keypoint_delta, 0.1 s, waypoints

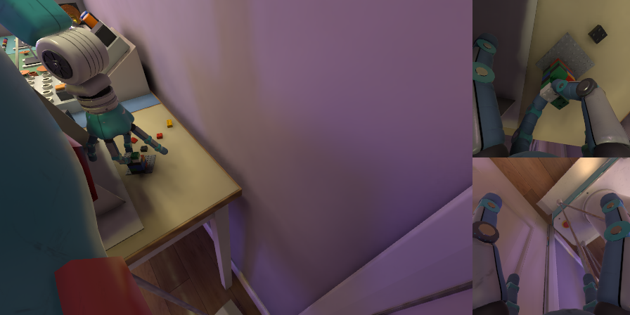R 185 517 -212, -1 100 -1, -68 0 73, 126, tips 0 -73 123, 72 0 123, 0 72 123, -72 0 123. L -250 326 335, 0 100 0, -12 0 99, 9, tips 0 10 122, 76 0 121, 0 -13 122, -82 0 119. Base. Head 47 45. Camera 1187, 0 71 71, 100 0 0

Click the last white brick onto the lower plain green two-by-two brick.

R500500499502500501502500502i500500500r500500500 L500501500502499491499499509t500497498i500500500m500505497r498500498 E495499
